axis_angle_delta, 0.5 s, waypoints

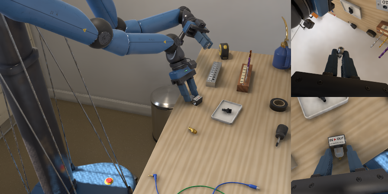R 506 204 20, 42 -20 -88, -42 -91 1, 36. L 532 346 183, 64 -75 -18, 62 64 -45, 15. Camera 735 -799 769, -32 74 -59, 94 35 -6

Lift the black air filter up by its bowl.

right position: 0.0 0.0 0.0; gripper: 0.0
left position: 0.0 0.0 0.0; gripper: 0.0
